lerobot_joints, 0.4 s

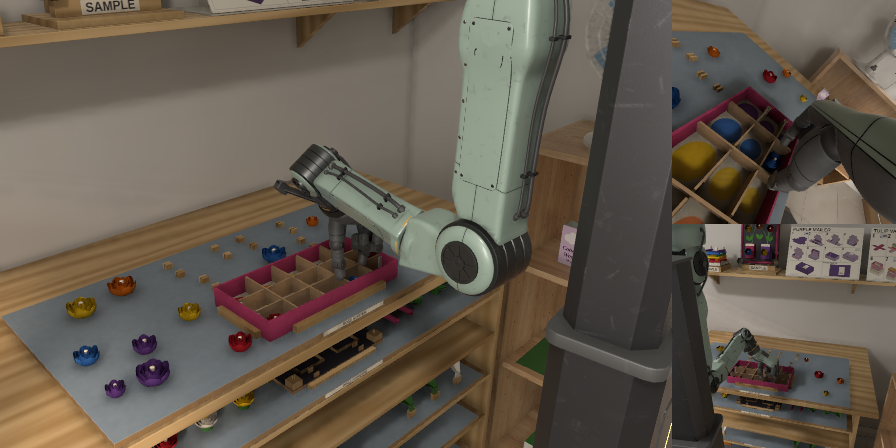R joints 8 -6 106 -37 -94 78, 433 -173 925, 0 0 -100, -2 -100 0, 35, tips 16 17 151, 22 88 151, 8 53 81, -13 49 73. Torso joints 824. Base. Camera -256 697 1506, 59 -70 -41, -77 -64 0
{"j1.pos": 8.4, "j2.pos": -5.7, "j3.pos": 106.1, "j4.pos": -36.8, "j5.pos": -93.8, "j6.pos": 78.2, "grip.pos": 30, "thumb_x.pos": 16.2, "thumb_y.pos": 16.8, "thumb_z.pos": 150.9, "index_x.pos": 21.7, "index_y.pos": 88.3, "index_z.pos": 151.2, "middle_x.pos": 8.3, "middle_y.pos": 52.8, "middle_z.pos": 81.4, "ring_x.pos": -13.2, "ring_y.pos": 49.4, "ring_z.pos": 72.5, "t1.pos": 824.1, "forward.pos": 0.0, "left.pos": 0.0, "turn_left.pos": 0.0}

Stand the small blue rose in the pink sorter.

{"j1.pos": 7.2, "j2.pos": -5.7, "j3.pos": 107.2, "j4.pos": -36.9, "j5.pos": -95.1, "j6.pos": 78.0, "grip.pos": 42, "thumb_x.pos": 19.6, "thumb_y.pos": 0.1, "thumb_z.pos": 148.9, "index_x.pos": 20.3, "index_y.pos": 81.4, "index_z.pos": 150.4, "middle_x.pos": 8.3, "middle_y.pos": 52.8, "middle_z.pos": 89.4, "ring_x.pos": -13.2, "ring_y.pos": 48.4, "ring_z.pos": 79.5, "t1.pos": 824.2, "forward.pos": 0.1, "left.pos": 0.0, "turn_left.pos": 0.0}
